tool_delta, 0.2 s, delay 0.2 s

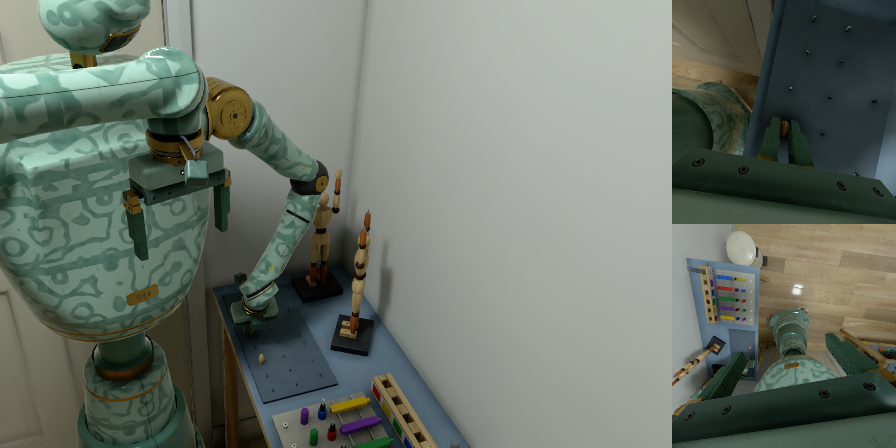R -176 435 671, 0 100 0, -74 1 -67, 110. L -150 1050 1183, -15 92 35, 93 0 38, 12. Base. Camera 1080, 4 51 86, 100 -7 0

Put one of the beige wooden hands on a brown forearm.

R500500500 L512523432497500507488 B500500500
